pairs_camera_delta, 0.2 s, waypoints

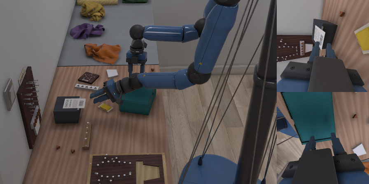R -11 -85 1939, -3 89 46, -97 -13 20, 48. L -207 29 1821, -90 36 27, 44 73 52, 22. Base. Camera 1173, -1 -82 -58

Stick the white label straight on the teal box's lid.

R: position x=+1 y=+0 z=+0 rotation rx=+0.0 ry=+0.0 rz=-0.1 grip=-6 | L: position x=-15 y=+4 z=-4 rotation rx=-0.3 ry=-2.2 rz=+0.5 | base forward=+0 left=+0 turn_left=+0.0
